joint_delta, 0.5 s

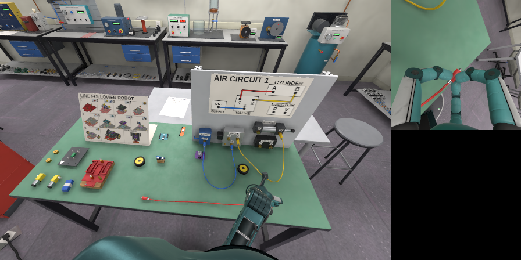R joints -4 -2 121 6 -80 107, 475 -38 66, 40 -50 -77, -48 -83 29, 9, tips 0 -16 137, 7 4 134, -13 7 137. Torso joints 716. Base. Head 41 46. Camera 91 52 772, 53 45 -72, 65 -76 0

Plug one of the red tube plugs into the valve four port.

R498587490556413296491t500506495i500500501m509494493 B500500500
